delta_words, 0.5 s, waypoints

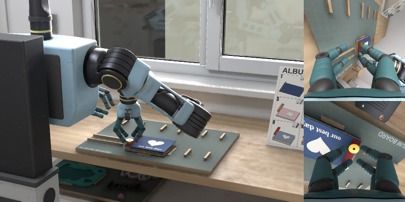R -84 655 1655, 0 100 8, -100 0 -1, 28, tips 18 -23 130, 19 21 131, -19 13 128, -19 -13 128. L -176 597 1790, 73 62 -29, 55 -78 -28, 31, tips 19 23 131, 19 -24 131, -19 -24 131, -19 24 131. Base. Camera 1513, 0 30 95, 100 1 0

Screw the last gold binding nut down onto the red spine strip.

R left 17 near 12 ccw 73 open 3t500499501i500503499m500510503r500490503 L right 0 open 1t500501500i500500500m500499500r500500500 B500500500
